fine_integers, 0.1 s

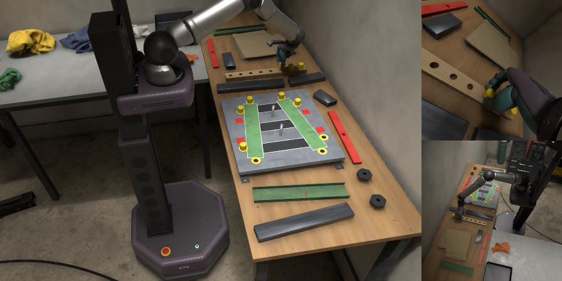R 611 344 897, 0 0 -100, 4 100 0, 18, tips 15 31 124, 23 64 125, 6 64 125, -9 40 61, -20 40 55. Base. Camera 104 -1042 1804, 7 71 -70, 99 -15 -6
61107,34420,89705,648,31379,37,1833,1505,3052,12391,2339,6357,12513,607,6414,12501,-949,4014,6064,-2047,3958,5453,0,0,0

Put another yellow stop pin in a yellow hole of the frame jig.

61114,33530,90999,652,31385,51,348,1605,4152,12091,2339,5857,12413,593,5885,12312,-949,4014,5763,-2047,3958,5253,-1,-2,0
